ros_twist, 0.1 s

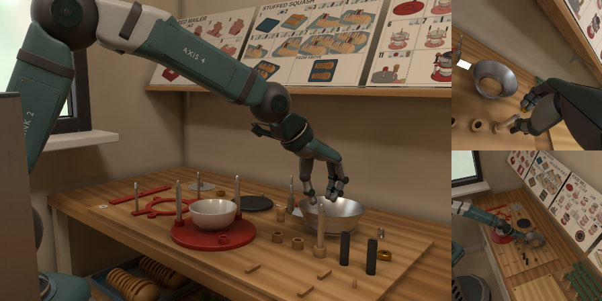R 296 -529 144, 3 -8 -100, 38 -92 9, 26, tips 15 26 124, 24 67 125, 6 67 125. Base. Camera -472 -366 382, 98 4 -18, 4 -100 0

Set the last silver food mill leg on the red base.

twist: {linear: {x: 0.000, y: 0.000, z: -0.114}, angular: {x: 0.00, y: 0.00, z: 0.00}}
gripper: {position: 0.026}
thumb: {thumb_x: 0.000, thumb_y: 0.000, thumb_z: 0.000}
index: {index_x: 0.000, index_y: 0.000, index_z: 0.000}
middle: {middle_x: 0.000, middle_y: 0.000, middle_z: 0.000}
cmd_vel: {linear: {x: 0.000, y: 0.000}, angular: {z: 0.00}}
